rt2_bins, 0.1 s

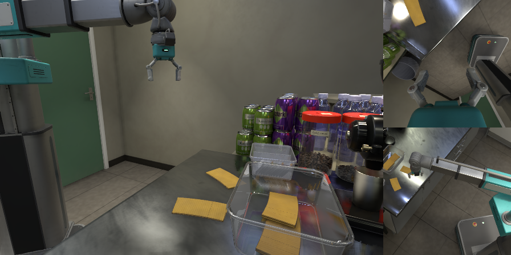R 374 670 278, 0 0 -100, 8 -100 0, 70. Camera 984 577 276, -94 27 -22, 28 96 -1

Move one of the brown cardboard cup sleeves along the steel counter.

0 139 142 128 128 128 132 1
